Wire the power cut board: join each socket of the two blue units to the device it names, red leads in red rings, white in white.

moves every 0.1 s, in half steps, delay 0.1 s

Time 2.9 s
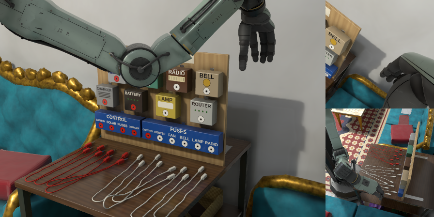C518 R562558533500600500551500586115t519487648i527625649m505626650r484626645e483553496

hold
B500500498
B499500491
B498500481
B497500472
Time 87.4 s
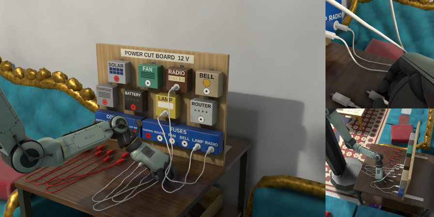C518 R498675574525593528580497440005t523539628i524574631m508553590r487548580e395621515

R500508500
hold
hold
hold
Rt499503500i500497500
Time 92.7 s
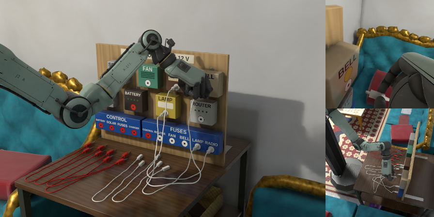C518 R529601583524592530582497443000t521543629i524568632m508555575r486552567e429595535

R521500530500498500500
R519500531t502512494i502488493
R514500525i503487492
R509498514t503514493i503486491
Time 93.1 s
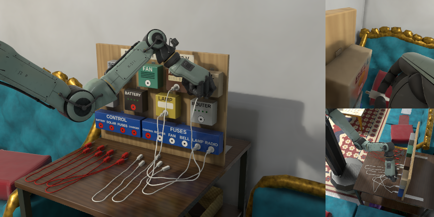C518 R533601589524592530583497444000t521543629i524568632m508555575r486552567e431590539

R506498508
R506498508t502514493
R506500508
R504498509
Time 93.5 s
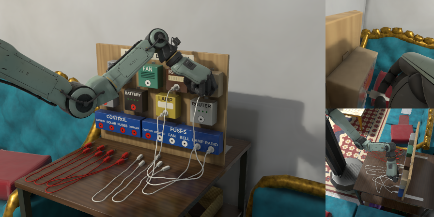C518 R535601591524592530583497444000t521544628i524568632m508555575r486552567e432588540

R505498511t503516492i503484490
Rt504518491i504482489
Rt504519489i503480487
Rt505521487i502479485
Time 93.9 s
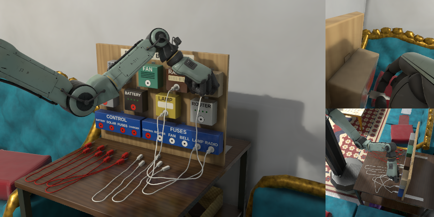C518 R535600591524592531583497444000t520544628i525569632m508555575r486552567e433587540

Rt506521488
hold
hold
hold
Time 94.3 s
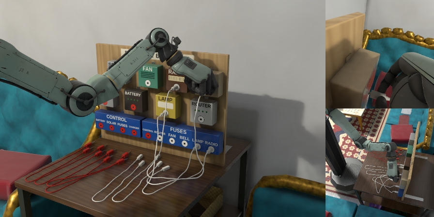C518 R535600592524592531583497444000t520544628i524569632m508555575r486552567e432587540

hold
R500500504508498494500t506523486i505477483
R500500504519498489500i505476483
R501500506523498487500
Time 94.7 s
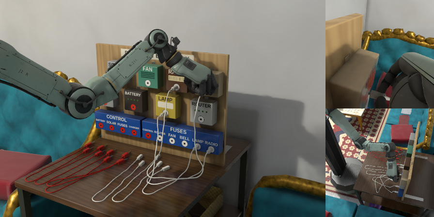C518 R535600592528589537583497444000t520544628i525569632m508555575r486552567e431591538

R499498507522498485500
R499498507524498485500
R500498509523498487500
R503496516514500491500
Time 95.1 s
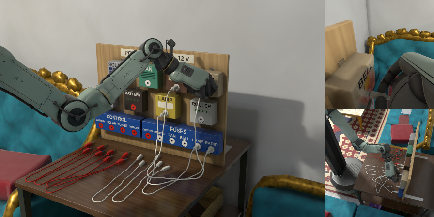C518 R535600592536578551583498445000t520544628i525569632m508555575r486552567e426598532

R507496525505504496500
R512498530502506499500
R512500530502506499500
R512500530
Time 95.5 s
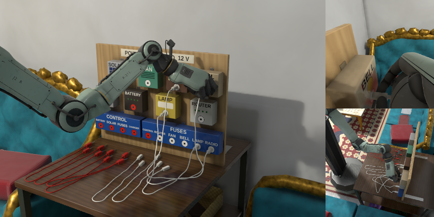C518 R536600594539577551581498441000t518545627i524569632m508555575r486552567e426597534

hold
hold
hold
hold
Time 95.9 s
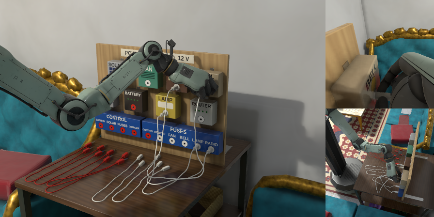C518 R537600595539577551580498440000t517545627i525569632m508555575r486552567e426597535

hold
R505500511
R502500504t507518491i504480487m500499502r500499502
R501500502498500501500t506508497i502491494m500499507r500497507
